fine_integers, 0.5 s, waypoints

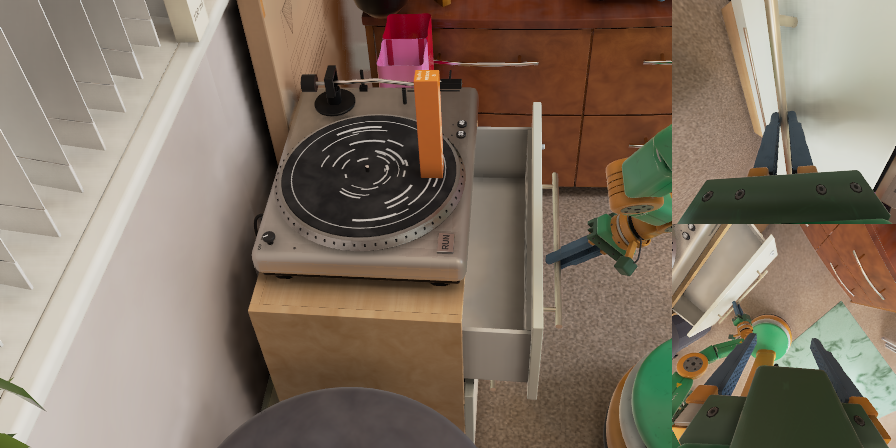R 359 -106 859, 0 0 -100, 0 -100 0, 80. L 330 137 409, 56 47 -68, 46 50 73, 12. Camera -325 869 1556, 63 -30 -72, -55 -83 -13
35877,-10565,85942,31404,-4,-12,8000,32994,13686,40887,9902,23839,9994,1164

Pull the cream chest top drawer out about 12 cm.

35884,-10438,85944,31403,6,4,8000,33142,13823,40869,9892,23833,9987,3564
